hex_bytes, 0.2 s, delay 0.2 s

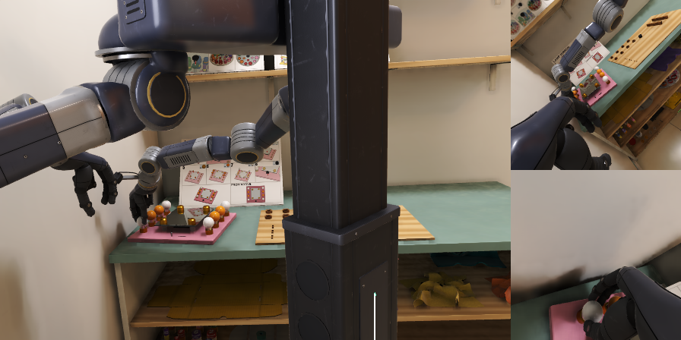R -400 398 1243, -1 100 1, -60 -1 80, 26, tips 13 25 124, 23 65 125, 5 67 124, -10 42 56, -22 42 51. L -337 216 793, 4 99 14, -29 14 -95, 41, tips 15 -19 124, 24 -75 125, 6 -74 125, -10 -40 66, -21 -39 60. Base. Camera 460, -1 20 98, 100 6 0

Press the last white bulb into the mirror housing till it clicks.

8088107D3800800800AE18017CE80280283A8057FE8388078008008008008008007F57F9805800800800936800800800800800800800800800800800800800800800800800800
